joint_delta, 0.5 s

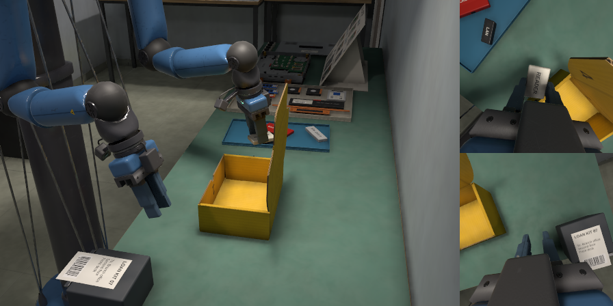R joints 13 -17 124 5 -84 -12, 404 -270 144, 38 0 -92, 0 -100 0, 27. L joints -16 1 104 -11 -100 60, 455 151 120, 14 16 -98, 72 -70 -1, 41. Torso joints 789. Base. Camera 841 -891 657, -36 80 -47, 92 40 -2

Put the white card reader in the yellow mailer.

R500500500500500499500 L373592382508535460492 B500500500
